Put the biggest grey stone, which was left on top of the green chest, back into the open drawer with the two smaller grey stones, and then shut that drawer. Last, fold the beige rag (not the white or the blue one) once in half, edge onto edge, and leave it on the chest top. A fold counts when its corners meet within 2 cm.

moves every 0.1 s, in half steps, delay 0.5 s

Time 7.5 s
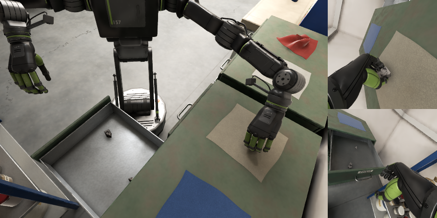C555 R405622354513599490517487402049t515515624i521579625m504579625r488579622l472581609e334593428 L585637311523594475574500567020t516468624i521432625m504435625r488439622l472437609e571600408

R507612496t500503500i500496500m500496500r500495500l500495500 L406462502501492502500t501477491m500509496
R508610492t500504500i500496500m500496500r500495500l500495500 L392486500501492502500t501477492i499514496r500501500e509508506
R511604490t500504500i500496500m500496500r500495500l500495500 L390500502503490503500
R513590491t500504500i500496500m500496500r500495500l500495500 L388498501503490505500
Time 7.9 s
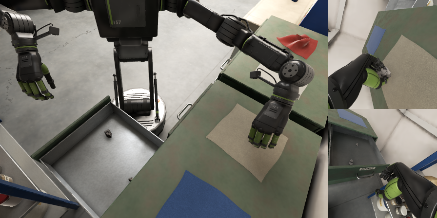C555 R405634353513599490516488402036t515521624i521572625m504573625r488572622l472575609e334595429 L585627311523594475574500567020t516469624i522432625m504435626r488439622l472437609e571594407

R512566495t500504500i500496500m500496500r500495500l500494500 L388500501501492504500
R507540498t500504500i500496500m500496500r500494500l500494500 L390500502501492504500
R502516501t500504500i500496500m500496500r500494500l500494500 L390500502503492505500
R501502502t500504500i500496500m500496500r500494500l501494500 L390500502503492503500e463494469
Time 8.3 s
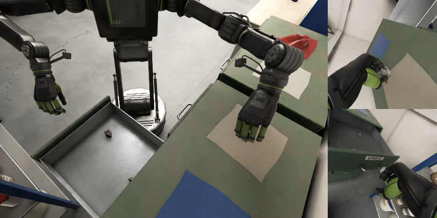C555 R406658352513599490517488402028t515524624i521567625m504568625r488566622l472570609e335600426 L566618311523595477570500571019t516468624i521432625m503436625r488439622l472437609e573594409

Rt500504500i500495500m500496500r500494500l501494500 L390500502501492502500e459490468
Rt500504500i500495500m500496500r500495500l500494500e502494494 L390498500501490504500
Rt500504500i500495500m500496500 L392500500503490505500
Rt500505500i500495500m500496500 L392500502503492503500
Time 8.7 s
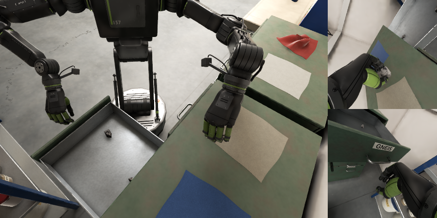C555 R409673350513599490517487402019t515529624i521563625m504563625r488560622l472563609e338606421 L543618311522595480565501576019t516468624i521432625m503436625r488440622l472437609e570596407

Rt499505500i500495500m500496500 L392500502501492502500
Rt499505500i500496500m500496500 L390500502501492502500
Rt500505500m500496500 L392500502501492504500
Rt500504499i500497499m500499500 L392500502501490504500
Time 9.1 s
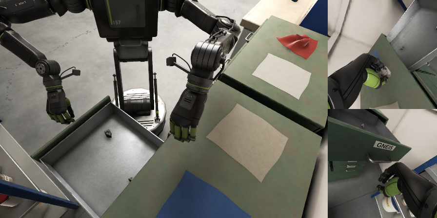C555 R409674350513599489517487402009t515534624i521557625m504559625r488553622l472555610e338606420 L519619311521596483560501580019t516468624i521432625m503436625r488440622l472437609e562594400

Rt502518493i499490496m500496498 L396508502501488502500e415488478
Rt504531484i498482492m500492496 L398520502503488503500
Rt503524489i499486494m500494497 L411544501501492504500
Rt503513495i499490496m500497499 L427568503499496502500t500478492m501509497
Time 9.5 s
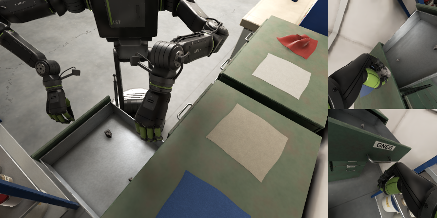C555 R409674350513599489517487402000t515539624i521552626m504554625r488551622l472553609e338605420 L495620311521597487555500584019t516468624i521432625m503436625r488440622l472437609e548593393

Rt501502499i498496498m501500500 L456588503
Rt501497501i497500500m501501501 L481600503
Rt501497500 L497606503e495556505
Ri500498500 L501604504e495548505
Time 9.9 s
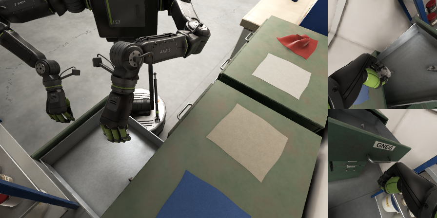C555 R409674350513599489517487402000t514545623i521551626m504551624r488551622l472553609e338605420 L472623311519598490548500588019t516468624i521432625m503436625r488440622l472437609e530592388

L501588504
L501568504e491528504
L501546504e493514502
L503528503e496504501
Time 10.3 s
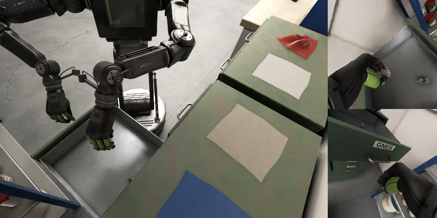C555 R409674350513599489517487402000t513545623i522551626m504552625r488551622l472553609e338605420 L461641311519598491546500589019t515468624i521432625m504436626r488440622l472437609e522601388

L501512502
Ri500500499 L501500502
Lm501510496
hold
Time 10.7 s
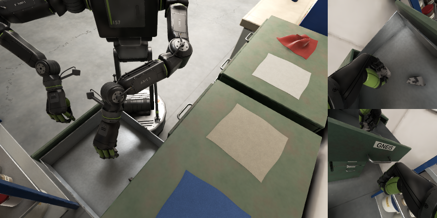C555 R409674350513599489517487402000t513543623i522550626m504552625r488551622l472553609e338605420 L460661312518598490546500589019t515468624i521432625m504435626r488440622l472437609e521610389

Ri500501500m500499499
Rt501501499
Ri500502500 L503496503
R503496503 L506496502
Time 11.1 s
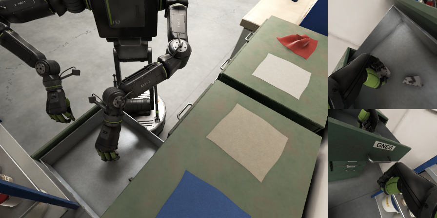C555 R409674350513599489516487402000t513543623i522549625m504552625r488551622l472553609e338605420 L460665312518598490546500589019t515468624i521432625m504435626r488440622l472437609e521611389

hold
Rt501501500i501503501
hold
hold
L501498504
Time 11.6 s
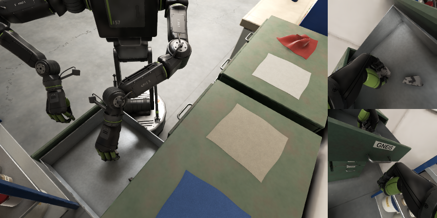C555 R409674350513599489517487402000t513542622i522548625m504551625r488551622l472553609e338605420 L460665312518598490546500589019t515468624i521432625m504435626r488440622l472437609e521611389

L501502504
Ri500501500 L501508502
L501508502
L501508502
L501508502
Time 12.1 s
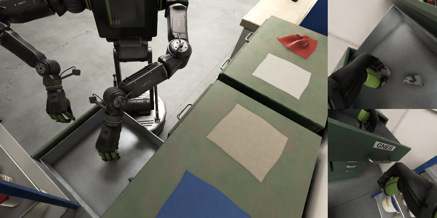C555 R409674350513599489517487402000t513542622i522549625m504551625r488551622l472553609e338605420 L461665311518598490546500589019t515468624i521432625m504435626r488440622l472437609e521611389

L501496502
L503494503
hold
hold
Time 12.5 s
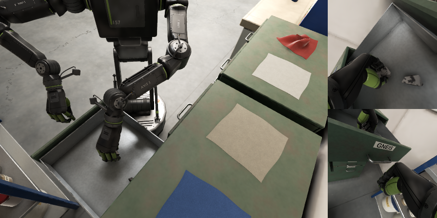C555 R409674350513599489517487402000t513542622i522548625m504551625r488551622l472553609e338605420 L461667311518598490546500589019t515468624i521432625m504435626r488440622l472437609e521612389

hold
hold
Lt501481493i499513496
L501498502t500491498i500506499m500504499
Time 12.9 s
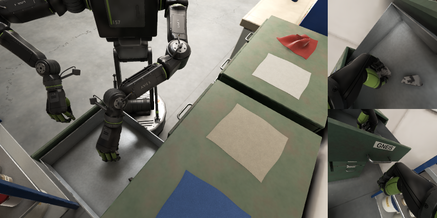C555 R409674350513599489517487402000t513541623i522548625m504551625r488551622l472553609e338605420 L461667311518598490546500589019t515468624i521432625m504436625r488440622l472437609e521612389

Lt500501500i500499500m500499500
Lt500502500i500497500m500497500r500497500l500497500
Lt500504500i500495500m500495500r500495500l500495500
Lt500513500i500488500m500488500r500487500l500488501
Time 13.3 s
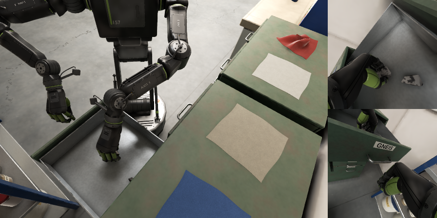C555 R409674350513599489517487402000t513541623i522548625m504551625r488551622l472553609e338605420 L461667311518598490546500589019t515468624i521432625m504436625r488440622l472437609e521612389

Li500492500m500490500l500487500
Lt500509500i500497500r500489500l500489500
Ri501503501 Li500502500
hold
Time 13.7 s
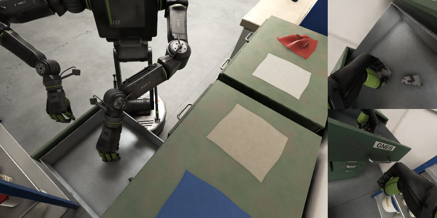C555 R409674350513599489517487402000t513541623i522548625m504551625r488551622l472553609e338605420 L461667311518598490546500589023t515470624i521431625m504435625r488440622l472437609e521612389

hold
hold
L501484502
Ri500501500 L501468502
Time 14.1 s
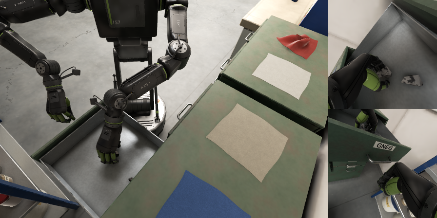C555 R409674350513599489517487402000t513541623i522548625m504551625r488551622l472553609e338605420 L461667311518598490546500589044t515482624i521422625m504424625r488427622l472423609e521612389

L503442503
L503420503
R507496498 L501398502
R514498493 L501392502
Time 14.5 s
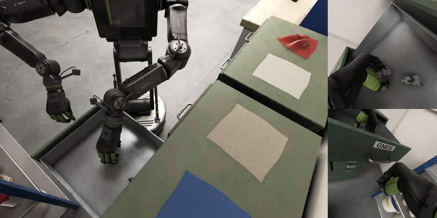C555 R409674350513599489517487402000t513542622i523550625m504551625r488551622l472553609e338605420 L461667311518598490546500589044t515483624i521424625m504423625r488424622l472421609e521612389

R522498487 L508388502e501440496
R527498482 L516392502e502438499
R530496481 L538406504500496500500
R530496479 L559426505501490502500
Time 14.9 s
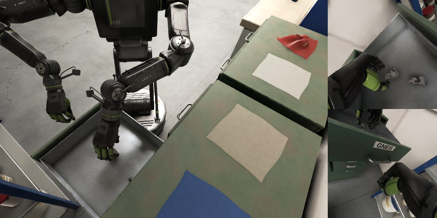C555 R409674350513599489517487402000t513541623i522548625m504551625r488551622l472553609e338605420 L461653311518598490546500589044t515483624i521424625m504423625r488424622l472421609e522607388

R538496475 L577452506500478506500
R546496469 L587472507498468508500
R560496460 L597488507498466508500
R569496452 L608498506500468508500e573502521
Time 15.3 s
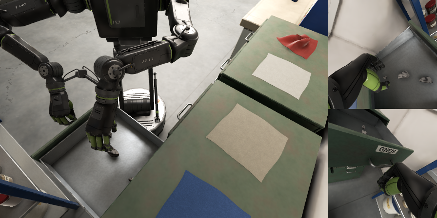C555 R413674347513599490517487402000t513541623i522548625m504551625r488551622l472553609e340607416 L463631312519598490546500589044t515483624i521424625m504423625r488423622l472421609e524595387

R576496448m500503501 L617502504500468508500e571504523
R576496448 L616500506500468508500e568502526
R571496450 L611498509500468508500
R569496452 L610496508500468508500
